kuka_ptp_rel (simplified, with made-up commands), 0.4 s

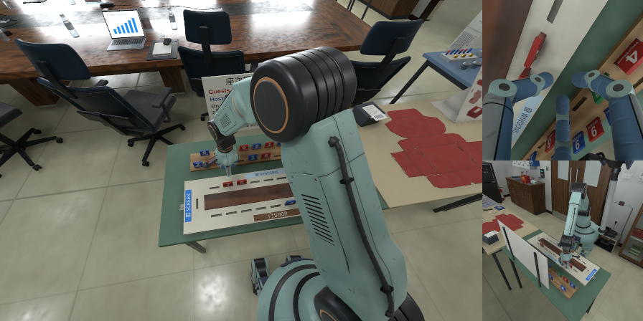R joints -27 37 100 -6 37 27, 434 233 65, -1 -1 -100, 100 9 -1, 27, tips 0 -22 146, 19 11 146, -19 11 146. Torso joints 278. Base. Camera 42 205 719, 55 -4 -83, -7 -100 0

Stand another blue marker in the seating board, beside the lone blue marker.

PTP_REL {A1 4.97, A2 9.32, A3 -20.34, A4 2.50, A5 10.54, A6 -7.38}
GRIP(27.0)
